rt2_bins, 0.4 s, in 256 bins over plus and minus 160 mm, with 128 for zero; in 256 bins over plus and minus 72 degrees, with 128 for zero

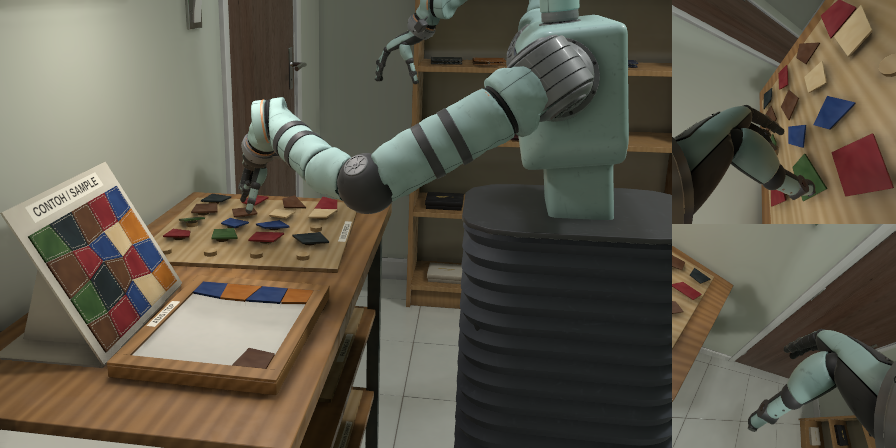R 361 -377 274, 0 0 -100, 91 -42 0, 81, tips 13 -10 103, 18 89 104, 3 90 105. L 598 35 79, 25 13 -96, -43 90 1, 48, tips 12 2 104, 12 -81 106, 6 -36 62. Base. Camera 146 1393 486, 19 -93 -30, -98 -20 0

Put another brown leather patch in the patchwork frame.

0 128 128 128 128 128 128 0 128 128 128 128 128 128 128 128 128 160 55 118 128 128 140 105 128 128 128 128 128 128 128 128 128 128 128 128
